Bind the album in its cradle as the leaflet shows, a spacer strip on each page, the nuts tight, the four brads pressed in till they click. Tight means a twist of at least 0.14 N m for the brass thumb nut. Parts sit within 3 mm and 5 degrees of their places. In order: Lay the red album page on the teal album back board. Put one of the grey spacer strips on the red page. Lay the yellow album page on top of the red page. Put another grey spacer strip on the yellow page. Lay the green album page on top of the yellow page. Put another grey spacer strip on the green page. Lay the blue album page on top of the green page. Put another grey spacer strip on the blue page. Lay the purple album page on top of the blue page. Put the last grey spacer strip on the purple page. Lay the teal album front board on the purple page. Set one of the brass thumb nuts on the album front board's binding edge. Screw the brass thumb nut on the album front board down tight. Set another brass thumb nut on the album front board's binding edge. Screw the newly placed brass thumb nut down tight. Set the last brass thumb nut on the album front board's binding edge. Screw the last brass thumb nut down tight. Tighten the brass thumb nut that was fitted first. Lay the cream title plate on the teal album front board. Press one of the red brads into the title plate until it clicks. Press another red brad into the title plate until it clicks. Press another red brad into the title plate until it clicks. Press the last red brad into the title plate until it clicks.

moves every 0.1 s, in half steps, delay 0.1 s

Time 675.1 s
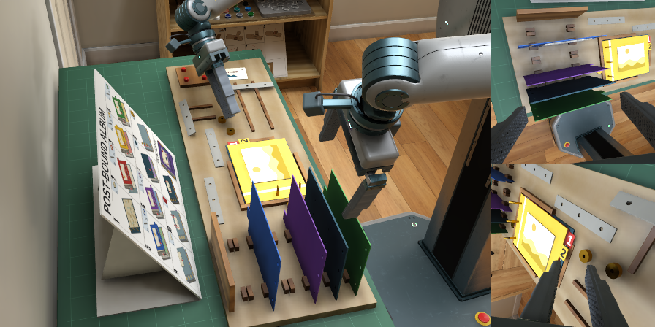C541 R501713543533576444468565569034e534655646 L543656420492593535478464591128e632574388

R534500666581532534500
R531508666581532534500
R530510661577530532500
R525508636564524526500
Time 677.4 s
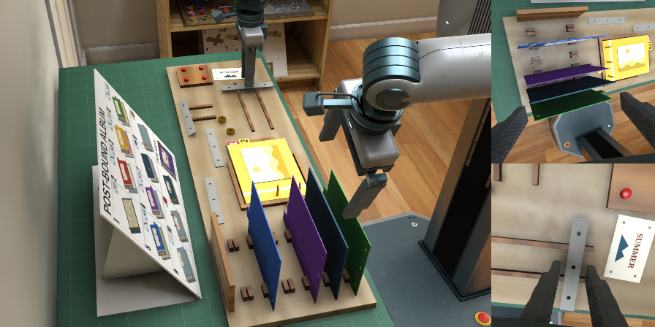C541 R509720582500600500482500598034e540643661 L543656420492593535478464591128e632574388

R503520501
hold
hold
hold
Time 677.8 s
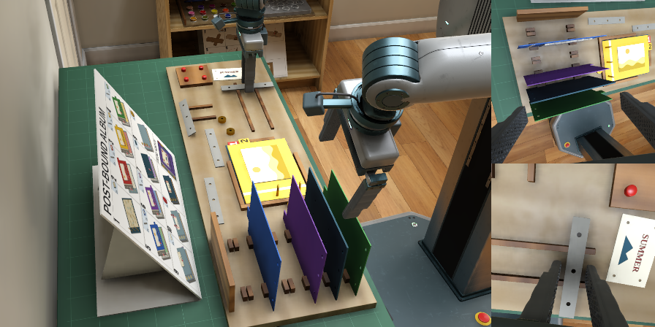C541 R510723582500600500482500598034e540644660 L543656420492593535478464591128e632574388

R501498502500500500466
hold
hold
hold
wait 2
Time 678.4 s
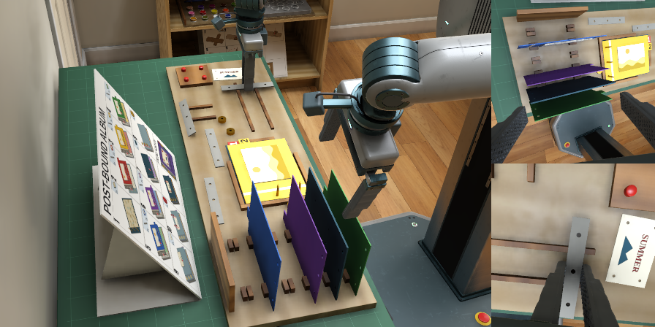C541 R510723582500600500482500598021e540644660 L543656420492593535478464591128e632574388

R502482499
R503468493
R506452467
R513446433e459490448
R520450392500498500500e440496415
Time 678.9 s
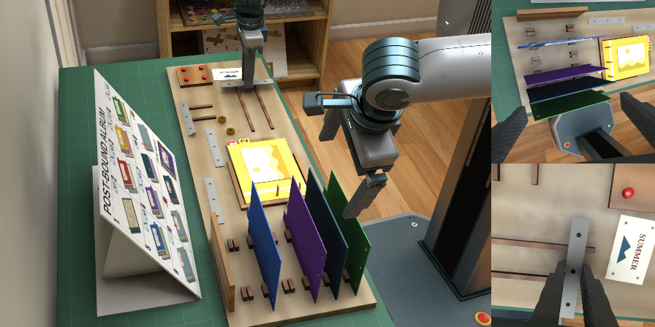C541 R510718579500600500482500598021e538643658 L543656421492593535478464591128e632573388

R524458362e428502387
R526470344500496500500
R528476335
R529484333
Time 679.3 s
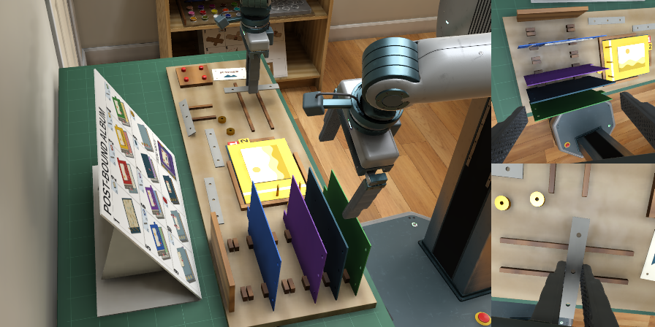C541 R513712558500600500481500598021e526644639 L543656420492593535478464591128e632573388

R529490333498498501500
R530496332498498501500
R530500332
R530502332498498501500e477506329
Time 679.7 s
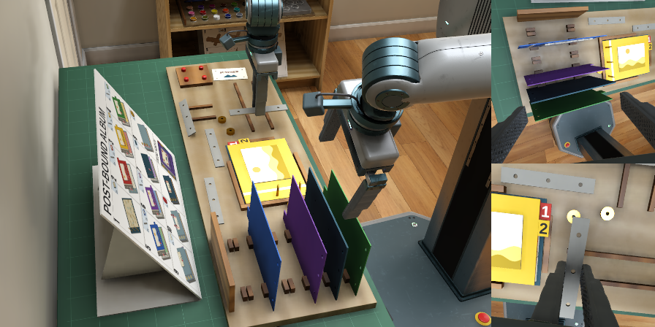C541 R517711531500600500480500598021e519647613 L543656420492593535478464591128e632573388

R527502331498496501500e488502327
R527502331
R529502333
R528502335498498501500
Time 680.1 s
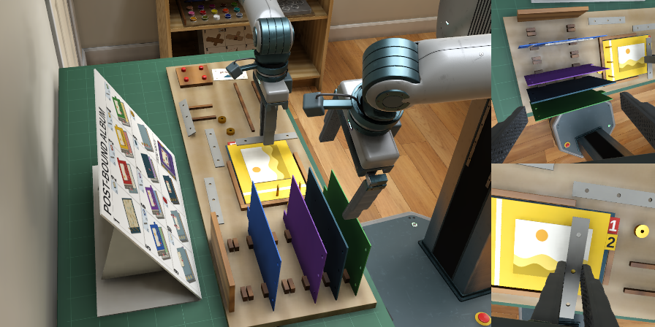C541 R521711504500600501478499598021e517647585 L543656420492593535478464591128e632573388

R526502347
R521500374
R516500409497498502500
R510498447
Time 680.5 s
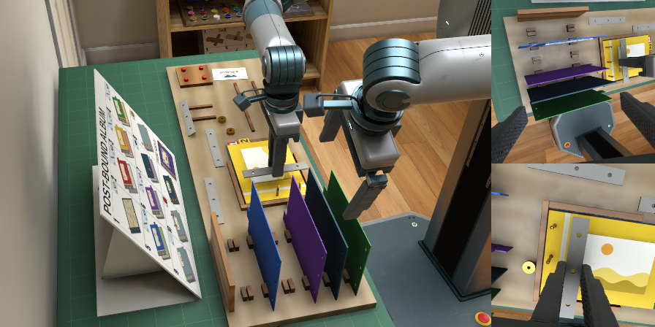C541 R525712480501600501477499597021e521647564 L543656420492593535478464591128e632573388

hold
hold
hold
hold
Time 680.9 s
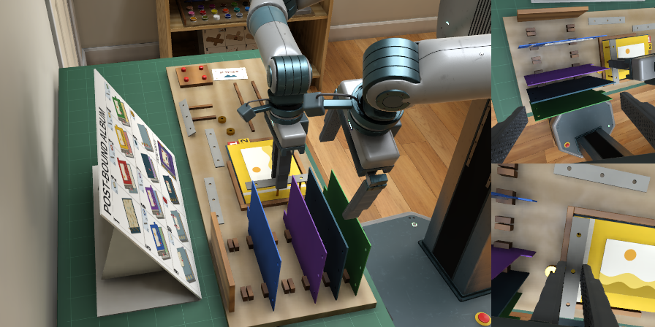C541 R526712476500600500477500597021e522647561 L543656420492593535478464591128e632573388

hold
hold
hold
R499498506
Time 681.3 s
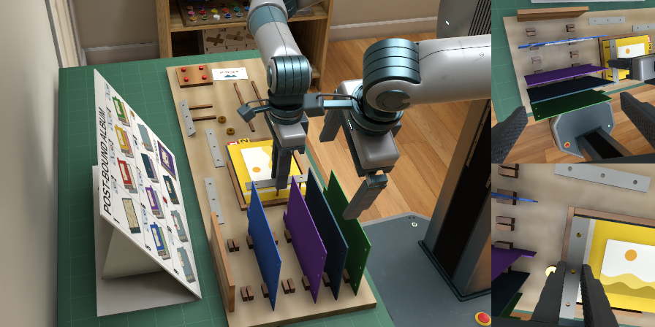C541 R526712475500600500477500597021e522647561 L543656420492593535478464591128e632573388

hold
hold
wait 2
R502502503502502499500
R502506503
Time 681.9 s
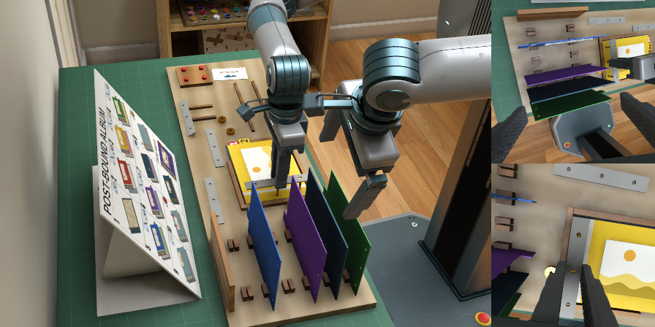C541 R525712476500600500477500597021e522647561 L543656420492593535478464591128e632573388

R504510502
R504512502
R501516502
R501520502
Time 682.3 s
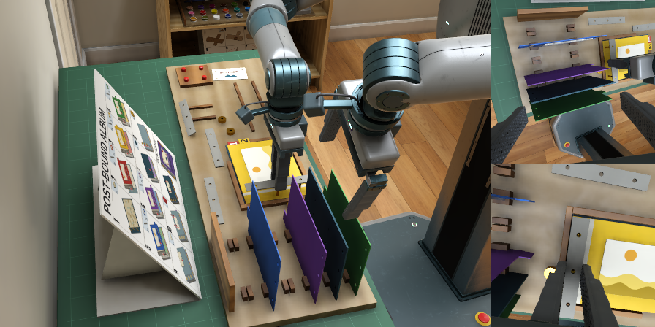C541 R526714476500600501477500597021e523648561 L543656420492593535478464591128e632573388

R501528502
R501532502
R501532502
R502528503
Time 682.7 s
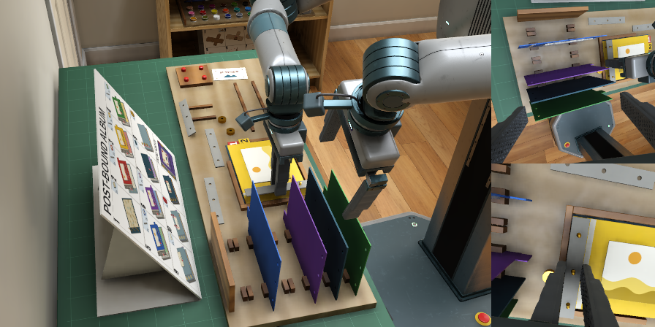C541 R526718476500600501477499597021e523650561 L543656420492593535478464591128e632573388

R502520503
hold
hold
hold
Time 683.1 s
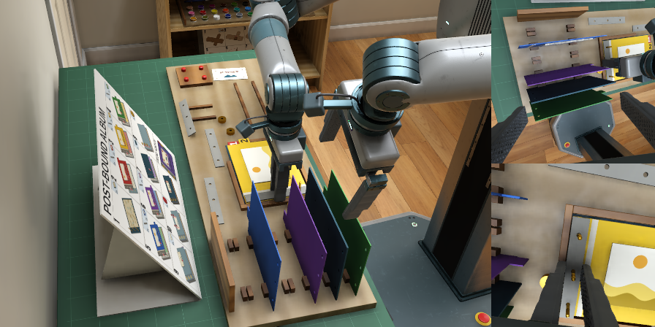C541 R526722476500600501477499597021e524652561 L543656420492593535478464591128e632573388

hold
R501498502500502500510
R501498502500502500508
hold
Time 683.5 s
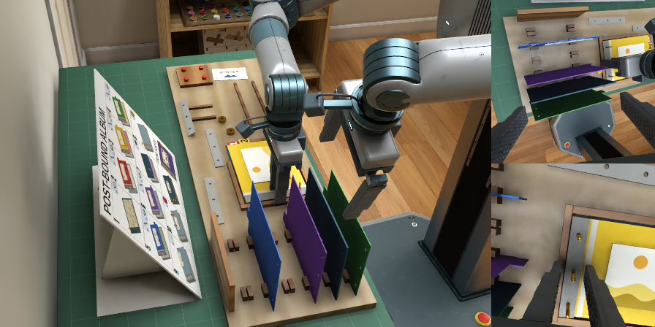C541 R526722476500600501478499598029e524652561 L543656420492593535478464591128e632573388

hold
R502494503
R502478503
R502458503499498498497
R504438502491496497500
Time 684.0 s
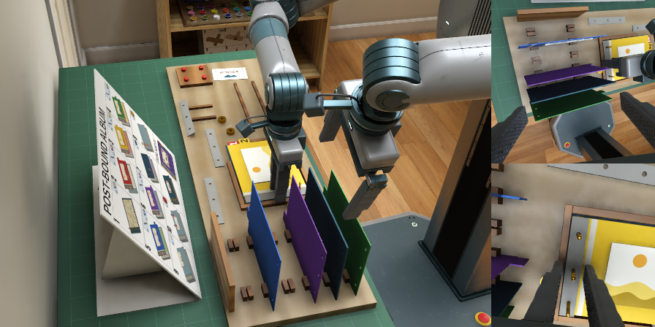C541 R526719476500600501478500598026e523651561 L543656420492593535478464591128e632573388

R508426502480492492500
R516432501462486483500
R523444501443480473500
R530456501430476468500
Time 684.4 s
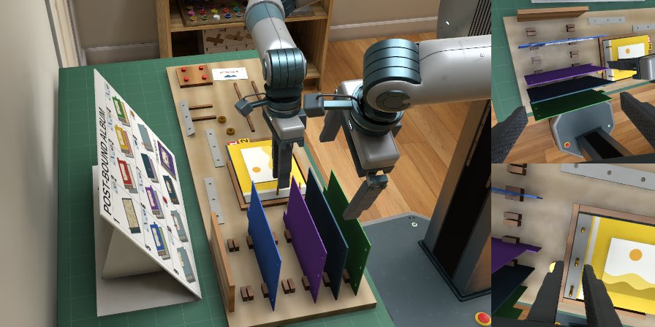C541 R528709475508598484472518595026e520650571 L543656420492593535478464591128e632573388

R534460503422472464500
R534460503419472463500
R533458506417472464500
R533456506416472465500
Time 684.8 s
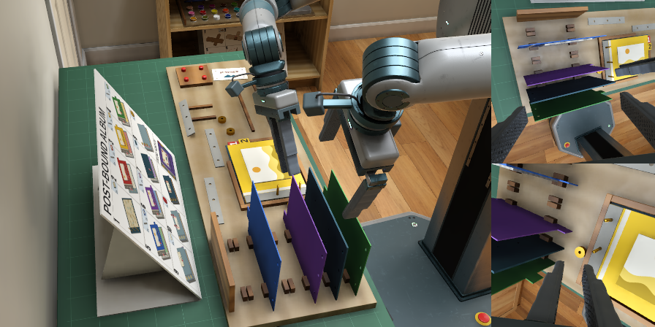C541 R533703476531580449467560573026e523665593 L543656420492593535478464591128e632573388

R532454507418472469500
R529458507424472484500
R527462504431472501500
R527470496440474526500
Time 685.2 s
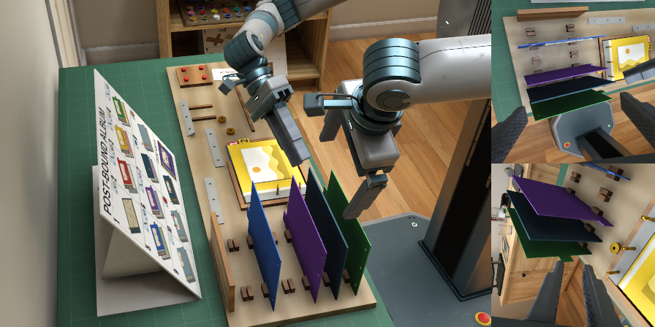C541 R538697476549550428466587537026e532680604 L543656420492593535478464591128e632573388

R525476490449476549500
R525480483456480567500
R524482481460482576500
R524482479460484580500
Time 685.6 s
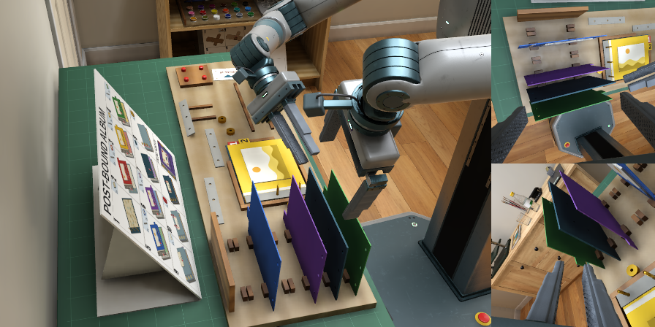C541 R541693474544545422437577509026e535685606 L543656420492593535478464591128e632573388

R524482479462484582500
R523480477460484583500
R521478478460484583500
R521478478460484580500
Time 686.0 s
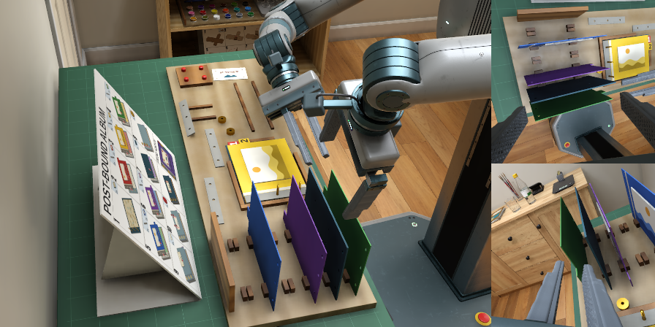C541 R545691470530544416409541489026e537687607 L543656420492593535478464591128e632573388

R523478480464484575500
R520482484471488561500
R515484490478492546500
hold
